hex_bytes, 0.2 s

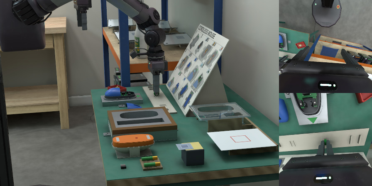R 53 500 1782, 0 100 0, -15 0 99, 7. L -262 277 2060, 0 100 0, -28 0 96, 110. Base. Camera 535, -1 28 96, 100 3 0

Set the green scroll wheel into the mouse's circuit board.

8137F9738800800800F66800800800800800800000800800800
